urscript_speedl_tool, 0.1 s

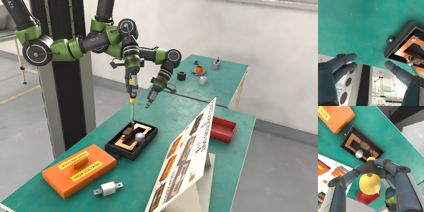R -82 460 932, 0 100 1, -31 0 95, 22, tips 0 -22 145, 12 16 145, -12 19 145. L -14 583 1062, -40 91 7, -18 0 -98, 60, tips 0 39 137, 12 -38 139, -12 -38 139. Base. Camera 685, 3 49 87, 100 -6 0

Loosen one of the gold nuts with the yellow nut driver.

speedl(in_tool([-0.003, -0.004, 0.000, -0.04, 0.00, -2.21]), a=5) # right
rq_move(240) # right
set_thumb([0.000, 0.000, 0.000]) # right
set_index([0.000, 0.000, 0.000]) # right
set_middle([0.000, 0.000, 0.000]) # right
speedl(in_tool([-0.005, -0.002, 0.000, 0.00, 0.00, 0.00]), a=5) # left
rq_move(135) # left
set_thumb([0.000, 0.000, 0.000]) # left
set_index([0.000, 0.000, 0.000]) # left
set_middle([0.000, 0.000, 0.000]) # left
set_base([0.000, 0.000, 0.00])
